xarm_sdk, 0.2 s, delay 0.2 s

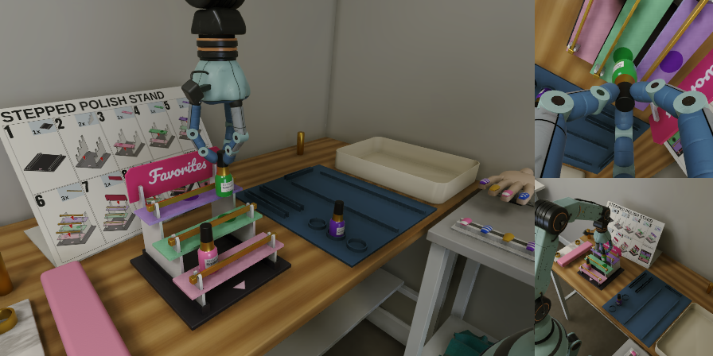R 432 160 207, 0 0 -100, 98 21 -1, 12, tips 0 -13 146, 13 8 146, -12 7 145. Base. Camera -47 385 393, 77 -50 -40, -54 -84 1
arm.set_servo_cartesian([432.4, 160.4, 207.4, -179.7, 0.0, 101.9])
arm.set_gripper_position(72)
arm.move_thumb(0.0, -13.2, 145.6)
arm.move_index(12.9, 7.7, 145.7)
arm.move_middle(-12.1, 7.0, 145.2)
base.move(0.0, 0.0, 0.0)

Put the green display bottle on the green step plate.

arm.set_servo_cartesian([431.7, 159.0, 193.7, -179.5, 0.2, 102.2])
arm.set_gripper_position(0)
arm.move_thumb(0.0, 2.6, 136.7)
arm.move_index(-7.2, -4.3, 132.7)
arm.move_middle(6.7, -3.1, 133.3)
